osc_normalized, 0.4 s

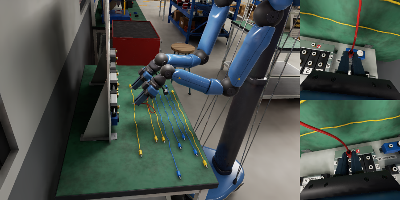R 594 -52 129, 64 -1 -77, 0 100 -1, 13. L 594 121 134, 64 0 -77, 0 100 0, 13. Base. Camera 729 1107 783, -17 -83 -54, -99 15 7

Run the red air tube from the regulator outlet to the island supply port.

[0.156, 0.029, -0.230, 0.000, 0.000, 0.000, 1.00, 0.160, 0.033, -0.243, 0.000, 0.000, 0.000, 1.00, 0.000, 0.000, 0.000]
